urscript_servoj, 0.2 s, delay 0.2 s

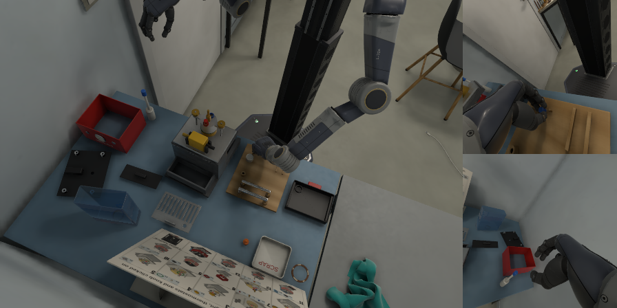R joints 55 13 -49 128 -1 -85 13, 458 -271 411, 25 -7 -97, 93 -25 26, 29, tips 15 24 124, 24 69 126, 7 69 125, -10 40 66, -21 39 60. L joints 40 35 -88 41 91 -68 -123, 367 148 34, -3 -7 -100, 43 90 -7, 5, tips 15 -36 124, 24 -55 125, 5 -57 125, -9 -40 59, -21 -40 53. Torso joints 809. Base. Camera 898 404 1068, -38 -30 -88, -67 74 4
servoj([0.9513, 0.2243, -0.8613, 2.2344, -0.0188, -1.4904, 0.2335]) # right
rq_move(177) # right
set_thumb([0.015, 0.024, 0.124]) # right
set_index([0.024, 0.069, 0.126]) # right
set_middle([0.007, 0.069, 0.125]) # right
set_ring([-0.010, 0.040, 0.066]) # right
set_little([-0.021, 0.039, 0.060]) # right
servoj([0.6946, 0.6166, -1.5418, 0.7083, 1.5855, -1.1949, -2.1512]) # left
rq_move(242) # left
set_thumb([0.015, -0.036, 0.124]) # left
set_index([0.024, -0.055, 0.125]) # left
set_middle([0.005, -0.057, 0.125]) # left
set_ring([-0.009, -0.040, 0.059]) # left
set_little([-0.021, -0.040, 0.053]) # left
set_torso([0.809])
set_base([0.000, 0.000, 0.0000])

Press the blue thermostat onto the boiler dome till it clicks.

servoj([0.9515, 0.2233, -0.8615, 2.2356, -0.0194, -1.4907, 0.2330]) # right
set_thumb([0.015, 0.025, 0.124]) # right
set_index([0.024, 0.070, 0.125]) # right
set_middle([0.007, 0.069, 0.126]) # right
set_ring([-0.010, 0.041, 0.066]) # right
servoj([0.7928, 0.6291, -1.5826, 0.8530, 1.5344, -1.2322, -2.0583]) # left
rq_move(255) # left
set_thumb([0.016, -0.048, 0.120]) # left
set_index([0.022, -0.049, 0.123]) # left
set_middle([0.006, -0.051, 0.122]) # left
set_ring([-0.010, -0.042, 0.057]) # left
set_little([-0.021, -0.040, 0.052]) # left
set_base([0.000, 0.000, 0.0001])
